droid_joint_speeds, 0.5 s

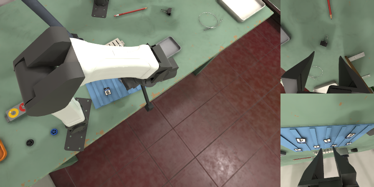R joints 29 5 119 71 52 -110, 230 -124 50, -47 44 -77, -71 -71 3, 32. L joints 1 27 73 82 90 1, 399 296 113, -4 0 -100, -1 100 0, 75. Camera 251 -367 639, 5 31 -95, 99 7 8

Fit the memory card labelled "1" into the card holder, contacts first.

[0.04, 0.05, 0.12, -0.14, -0.05, -0.17, 0.57, 0.00, 0.00, 0.00, 0.00, 0.00, 0.00, 0.00]
